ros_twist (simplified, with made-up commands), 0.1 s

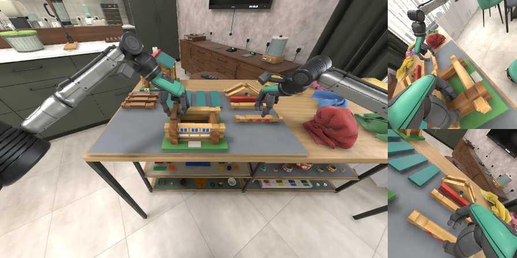R 642 -281 67, 0 1 -100, 100 -1 0, 31, tips 15 24 124, 24 70 126, 6 70 125, -10 40 66, -21 39 60. L 572 66 106, -1 3 -100, 0 100 3, 22, tips 15 -27 124, 24 -64 126, 6 -64 126, -10 -43 56, -22 -42 51. Base. Head 0 29. Camera 198 0 377, 73 0 -68, 0 -100 0

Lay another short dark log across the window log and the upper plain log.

right_twist: {linear: {x: 0.000, y: 0.000, z: 0.000}, angular: {x: 0.00, y: 0.00, z: 0.00}}
right_gripper: {position: 0.031}
right_thumb: {thumb_x: 0.000, thumb_y: 0.000, thumb_z: 0.000}
right_index: {index_x: 0.000, index_y: 0.000, index_z: 0.000}
right_middle: {middle_x: 0.000, middle_y: 0.000, middle_z: 0.000}
right_ring: {ring_x: 0.000, ring_y: 0.000, ring_z: 0.000}
right_little: {little_x: 0.000, little_y: 0.000, little_z: 0.000}
left_twist: {linear: {x: -0.001, y: 0.000, z: 0.009}, angular: {x: 0.00, y: 0.00, z: 0.00}}
left_gripper: {position: 0.025}
left_thumb: {thumb_x: -0.002, thumb_y: 0.022, thumb_z: -0.007}
left_index: {index_x: 0.000, index_y: 0.000, index_z: 0.000}
left_middle: {middle_x: 0.000, middle_y: 0.000, middle_z: 0.000}
left_ring: {ring_x: 0.000, ring_y: 0.000, ring_z: 0.000}
left_little: {little_x: 0.000, little_y: 0.000, little_z: 0.000}
cmd_vel: {linear: {x: 0.000, y: 0.000}, angular: {z: 0.00}}
head: {pan: 0.00, tilt: 0.00}
